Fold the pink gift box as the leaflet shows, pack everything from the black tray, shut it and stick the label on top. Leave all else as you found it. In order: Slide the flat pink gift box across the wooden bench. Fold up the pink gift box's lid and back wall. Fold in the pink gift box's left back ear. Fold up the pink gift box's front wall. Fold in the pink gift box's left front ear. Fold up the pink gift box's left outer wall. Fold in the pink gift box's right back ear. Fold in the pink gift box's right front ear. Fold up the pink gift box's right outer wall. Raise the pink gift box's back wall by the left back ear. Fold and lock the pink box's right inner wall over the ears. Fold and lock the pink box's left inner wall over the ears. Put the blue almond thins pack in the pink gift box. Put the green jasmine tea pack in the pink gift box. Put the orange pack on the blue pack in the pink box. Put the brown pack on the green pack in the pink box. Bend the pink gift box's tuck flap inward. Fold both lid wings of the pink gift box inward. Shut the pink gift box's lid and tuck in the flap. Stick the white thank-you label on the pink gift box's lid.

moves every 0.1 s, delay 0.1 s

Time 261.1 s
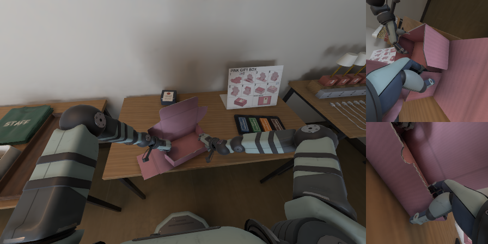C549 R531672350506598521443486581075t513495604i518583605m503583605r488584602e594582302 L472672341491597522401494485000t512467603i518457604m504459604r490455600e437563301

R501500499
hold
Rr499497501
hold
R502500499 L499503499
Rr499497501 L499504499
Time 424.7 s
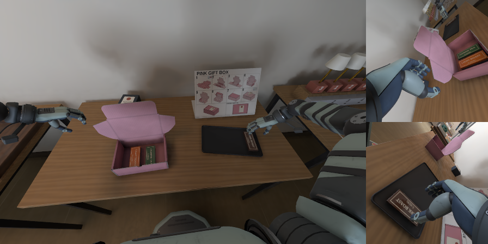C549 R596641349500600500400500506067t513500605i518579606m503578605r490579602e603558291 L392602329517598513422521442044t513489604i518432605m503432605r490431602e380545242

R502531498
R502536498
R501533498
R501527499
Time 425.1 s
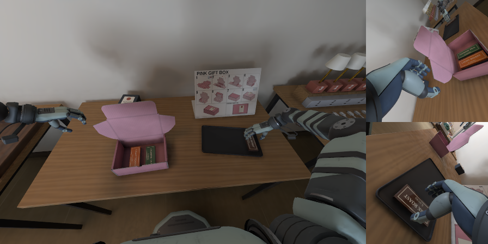C549 R597655349500600499400500506067t513500605i518579606m503578605r490579602e602566293 L392602329517598513422521442044t513489604i518432605m503432605r490431602e379545242

R500519499
R499514498
R500509498
Rt499505500i500497500m500496500r500497500
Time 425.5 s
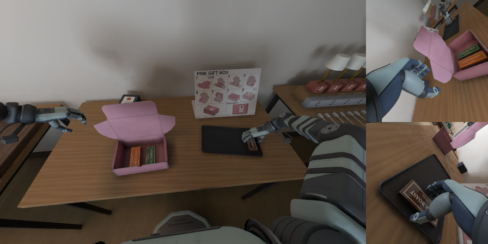C549 R597661350501600500400501505069t514497604i518579606m503578605r490579602e602573296 L392602329517598513422521442044t513489604i518432605m503432605r490431602e380545243

Rt499510500i500494500m500493500r500494500
Rt499513501i500491500m500490500r500491500
Rt499515501i500490500m500489500r500489500
Rt499515501i500491500m500495500r500495500
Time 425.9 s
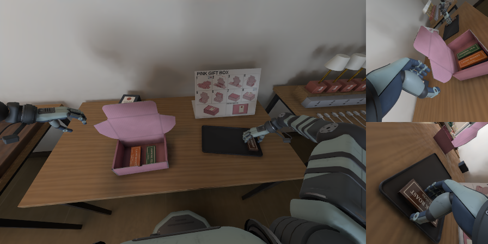C549 R598661350502600500400502506059t514499604i518571606m503570605r490572602e602573296 L392602330517598513422521442044t513489604i518432605m503432605r490431602e380545243

Ri500496500m500495500r500495500
Rt499514500i500497500r500497500
Rt499513500
Rt499513500
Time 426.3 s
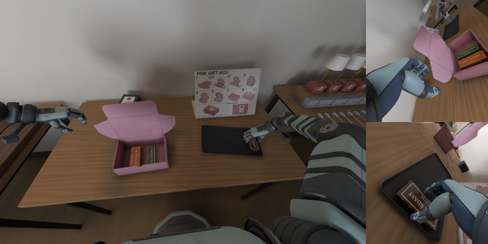C549 R598661350503600500400503506051t514501604i518565606m503564605r490565602e602573297 L392602330517598513422521442044t513489604i518432605m503432605r490431602e380545244

Rt499511501
Rt499508501i500497500m500498500
Rt499513500i499494499m500497499
Rt499519500i499492498m500496499
Ri500493498r500494500
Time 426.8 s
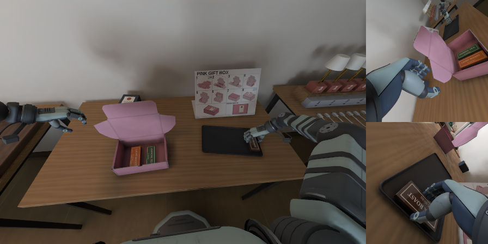C549 R598661350503600500400503506049t514500604i518561605m503562605r490565602e602573297 L392602330517598513422521442044t513489604i518432605m503432605r490431602e380545244

Rt499520500r500493500
hold
hold
R499496497r500497499
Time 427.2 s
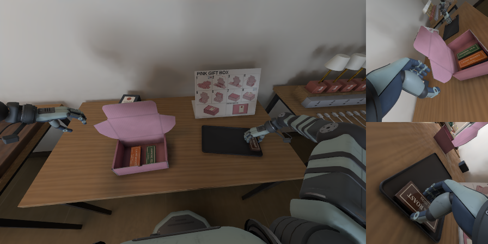C549 R598661350503600500400503506047t514500604i518559604m503560604r490559603e602573297 L392602330517598513422521442044t513489604i518432605m503432605r490431602e380545244

R499483497
R499464499t500517499i499493499m500497499
R497450497
R486447494t499515499
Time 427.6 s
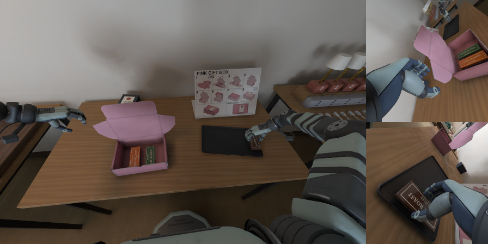C549 R597654349501600500400501506045t514503605i518561605m503561605r489560603e602567293 L392602329517598512422521442044t513489604i518432605m503432605r490431602e379545242

R472455492500499500500e498461488
R459471491500498500500e494467491
R451486490500497500500e491476497
R447494489499497500500e489482501
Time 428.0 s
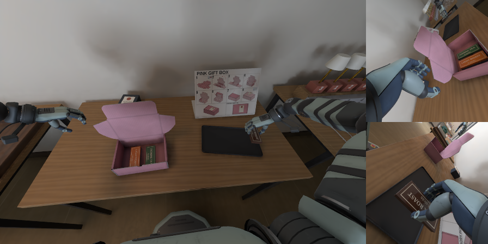C549 R587637347500600500400500504045t514503604i517561605m503561604r489560602e602550289 L392602329517598513422521442044t513489604i518432605m503432605r490431602e380545243

R445496488500497500500
R446496487500498500500
R446496488500498501500
R445496489500497501500
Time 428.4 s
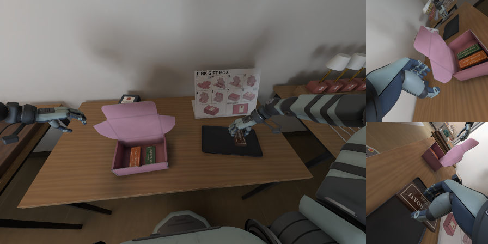C549 R564635342501600500400501500045t514503604i517561605m503561604r489560602e597543289 L392602329517598513422521442044t513489604i518432605m503432605r490431602e380545242

R445497488500497501500
R445497488500497500500
R446497488500498500500
R445497488500498501500
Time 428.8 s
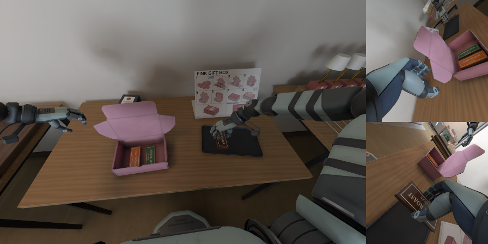C549 R541634338500600500400500496045t514503604i517561605m503561604r489560602e589539293 L392602329517598513422521442044t513489604i518432605m503432605r490431602e380545242

R445497488500497501500
R446497488e473500514
R447497488500497500500e472501514
R446497488500497501500
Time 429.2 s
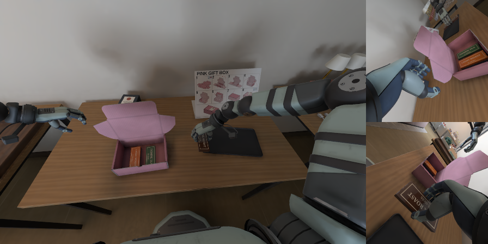C549 R518632334500600500400500493045t514503604i517561605m503561604r489560602e578538298 L392602329517598513422521442044t513489604i518432605m503432605r490431602e380545242

R446497489500497501500
R446497489
R446497489500498500500
R446498489500497500500t497516499i501492498
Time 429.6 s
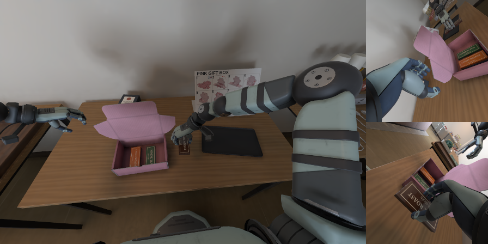C549 R495631329500600500401500489045t514503604i517561605m503561604r489560602e564538303 L392602329517598513422521442044t513489604i518432605m503432605r490431602e380545242

R446498489500497501500
R446498490501497501500
R448502491
R456516495500498501500t500516500
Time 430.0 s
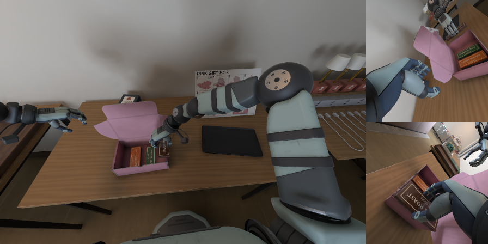C549 R472631325500600500401500485045t513503604i518560605m503561604r489560602e547540306 L392602329517598513422521442044t513489604i518432605m503432605r490431602e380545242

R467532499
R481544502
R492546502e485539509
R499539501
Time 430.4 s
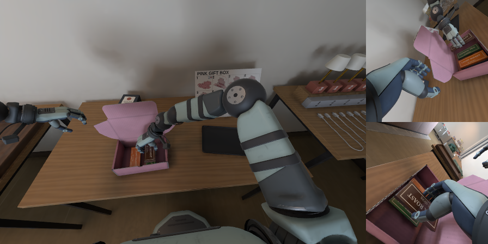C549 R457643325500600499401500483045t513503605i518560605m503561604r489560602e533552308 L393602329517598513422521442044t513489604i518432605m503432605r490431602e381545242

R501528499
R501519499
R501513499
R501507499
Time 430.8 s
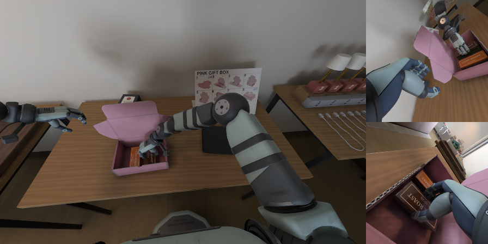C549 R456656325500600500401500483045t513503605i518560605m503561604r489560602e530562310 L393602329517598513422521442044t513489604i518432605m503432605r490431602e380545242

Rt501516500i499493499r500497499
R502501499
hold
R501499499
hold
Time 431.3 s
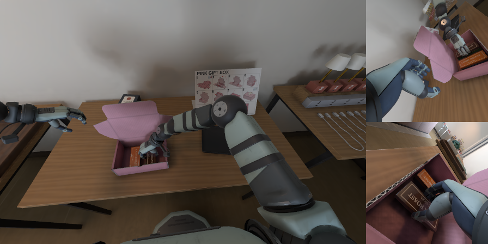C549 R456657325500600500401500483045t513503605i517560605m503561604r489560602e529563311 L392602329517598513422521442044t513489604i518432605m503432605r490431602e380545242

hold
R501500499
R501499499
hold
hold
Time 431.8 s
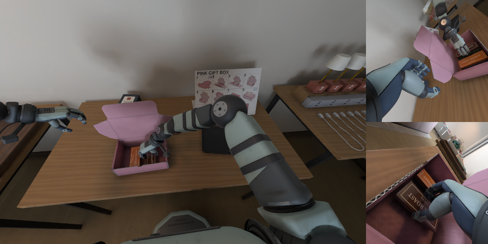C549 R456657325500600500401500483045t513503605i517560605m503561604r489560602e529563311 L392602329517598513422521442044t513489604i518432605m503432605r490431602e380545242

hold
Rm500498500r500498500
Rt501507500i500496499m500499500r500499500
Rt500499500i500499500m500499500r500499500
Ri500501500m500500499r500500499
Rm500501500r500501500
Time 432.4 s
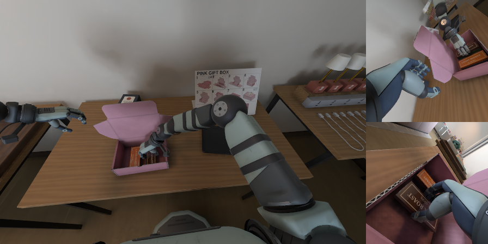C549 R456657325500600500401500483047t514501604i517561605m503561605r489561602e529563310 L392602329517598513422521442044t513489604i518432605m503432605r490431602e380545242

Rt500500501i500501500m500502500r500502500
Rt500499500i500502500m500502500r500502500
Rt500495500i500506500m500506500r500506500
Rt500496499i500509500m500510500r500509500
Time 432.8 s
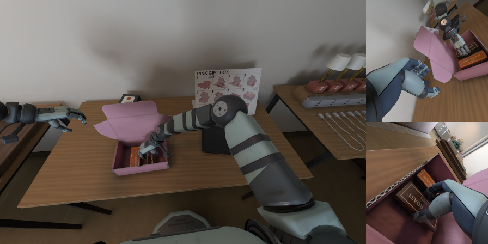C549 R456657325500600500401500483051t513500605i517563605m503563605r489563602e529563310 L392602329517598513422521442044t513489604i518432605m503432605r490431602e380545242

Rt499499500i500511500m500510501r500511500
Rt499502500r500508500
R502494499t499503500m501503500
R502486499t500503500
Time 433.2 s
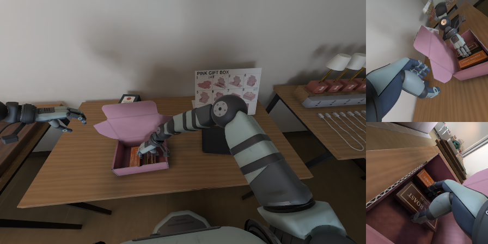C549 R456657325500600500401500483064t513498605i517574605m503574605r489574602e529563310 L392602329517598513422521442044t513489604i518432605m503432605r490431602e380545242

R502473499t500503500
R502462498t500503500m500501500
R504454497t500503500
R508454495
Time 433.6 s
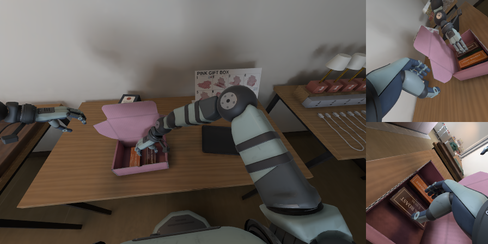C549 R457645325500600500401500483061t513502605i517575605m504575605r489575602e532555309 L393602329517598513422521442044t513489604i518432605m503432605r490431602e380545242

R509459495
R509469496
R506481497
R503492498
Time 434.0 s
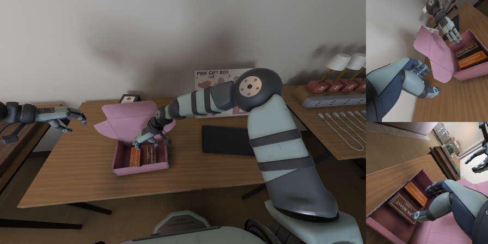C549 R459629324499600500401499483060t513503605i517575605m504575605r489575602e537543306 L392602329517598513422521442044t513489604i518432605m503432605r490431602e380545242

hold
hold
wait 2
R502499499
R503499499
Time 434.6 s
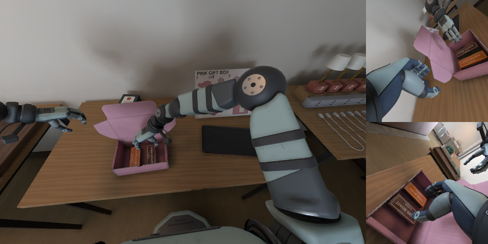C549 R460629323500600500401499483060t513503605i517575605m504575605r489575602e538541305 L392602329517598513422521442044t513489604i518432605m503432605r490431602e380545242

hold
hold
hold
B499503500
B495512501
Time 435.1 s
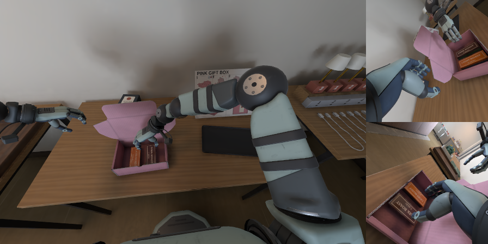C549 R460629323499600500401499483060t513503605i517575605m504575605r489575602e538541305 L392602329517598513422521442044t513489604i518432605m503432605r490431602e380545242

B490524502
B485536504
B481545505
B478551505
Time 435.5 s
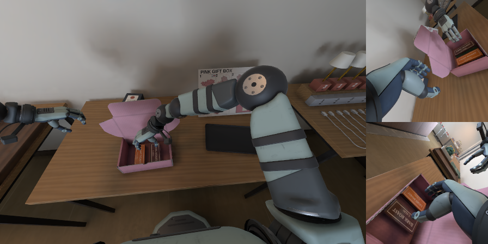C549 R459628323499600499401499483060t513503605i517575605m504575605r489575602e536541304 L392601328516598512422521442044t513489604i518432605m503432605r490431602e378545241

B477554505
B478554505
R504500501500500500500 B479551505
B481545505
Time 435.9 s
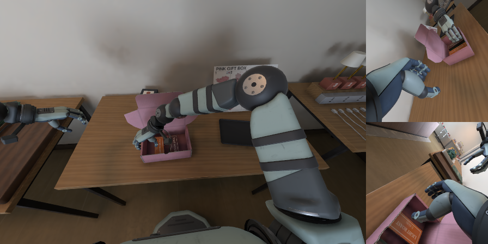C549 R460628323500600500401500483060t513503605i517575605m504575605r489575602e538541305 L392602329517598513422521442044t513489604i518432605m503432605r490431602e381545242

B484537504
B489526503
B494513501
hold
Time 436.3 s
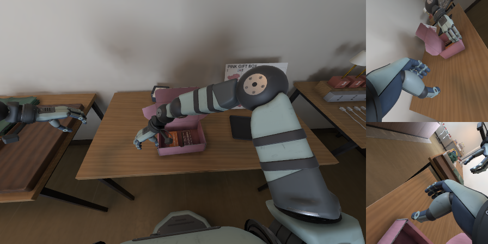C549 R461629324500600500401500483060t513503605i517575605m504575605r489575602e540541306 L393602330517598513422522442044t513489604i518432605m503432605r490431602e382545243

hold
hold
R498499497
hold
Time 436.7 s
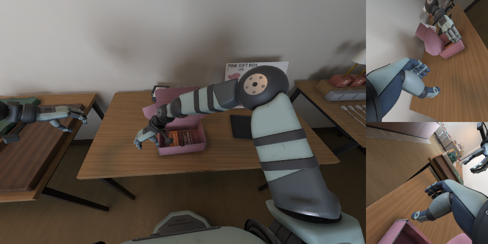C549 R460629324499600499401499483060t513503605i517575605m504575605r489575602e537541305 L393601329516598512421521442044t513489604i518432605m503432605r490431602e379545242

hold
hold
hold
R509493502501504503500t500502500i500498500m500498500r501498500 L512504500500502501500
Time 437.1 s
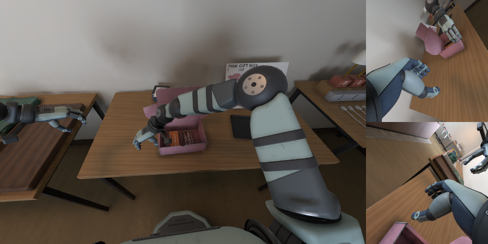C549 R460628323500600500401500483060t513503605i517575605m504575605r489575602e538541305 L393602329517598513422521442044t513489604i518432605m503432605r490431602e381545242

R515487505502509505500t500505500i500495500m500495500r501495500 L522510500500503501500
R521482508503513507500i500495500m500495500r500495500 L535516501499505501500
R525479510503515508500t500505500i500495500m500495500r500496500 L545520502499507502500
R527477511503515509500t500501500i500499500m500499500 L550523503499508502500
